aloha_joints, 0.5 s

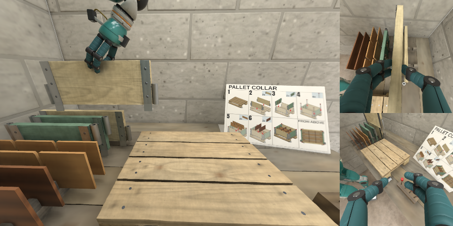R joints 50 67 -12 85 -64 89 -144, 500 -283 1091, 14 76 -64, 98 -18 0, 34, tips 0 -26 146, 12 25 147, -12 25 147. L joints 109 78 -99 92 -87 115 60, 410 463 1087, -32 52 -79, 86 51 -2, 13, tips 0 16 144, 12 -14 146, -12 -14 146. Torso joints 482. Base. Head 31 21. Camera 188 49 1077, 80 49 -35, 52 -85 0
[1.908, 1.366, -1.724, 1.605, -1.527, 2.015, 1.042, 0.11, 0.000, 0.016, 0.144, 0.012, -0.014, 0.146, -0.012, -0.014, 0.146, 0.880, 1.174, -0.217, 1.477, -1.122, 1.548, -2.511, 0.27, 0.000, -0.026, 0.146, 0.012, 0.025, 0.147, -0.012, 0.025, 0.147, 0.482, 0.000, 0.000, 0.000, 0.549, 0.359]

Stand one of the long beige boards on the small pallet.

[2.184, 1.150, -2.007, 1.765, -1.202, 1.870, 1.358, 0.00, 0.000, -0.014, 0.127, 0.012, 0.012, 0.133, -0.012, 0.011, 0.134, 0.877, 1.174, -0.216, 1.479, -1.121, 1.547, -2.511, 0.27, 0.000, -0.026, 0.146, 0.012, 0.025, 0.147, -0.012, 0.025, 0.147, 0.482, 0.000, 0.000, 0.000, 0.549, 0.359]
